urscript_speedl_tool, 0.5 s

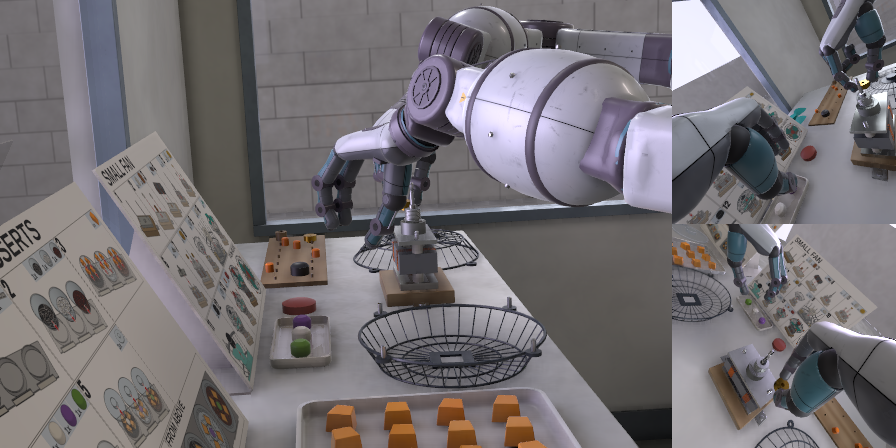R 94 244 1389, 0 100 0, -85 0 -53, 7, tips 21 39 153, 23 77 155, 9 56 78. L 15 239 1166, -24 94 25, 66 35 -67, 40, tips 22 -28 153, 30 -88 154, 6 -88 154. Base. Camera 386, -1 20 98, 100 5 0

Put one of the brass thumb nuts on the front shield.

speedl(in_tool([0.007, -0.004, 0.007, 0.01, 0.00, 0.04]), a=5) # right
rq_move(255) # right
set_thumb([0.000, 0.000, 0.000]) # right
set_index([0.000, 0.000, 0.000]) # right
set_middle([0.000, 0.000, 0.000]) # right
speedl(in_tool([0.000, 0.000, 0.000, 0.00, 0.00, 0.00]), a=5) # left
rq_move(170) # left
set_thumb([0.000, 0.000, 0.000]) # left
set_index([0.000, 0.000, 0.000]) # left
set_middle([0.000, 0.000, 0.000]) # left
set_base([0.000, 0.000, 0.000])
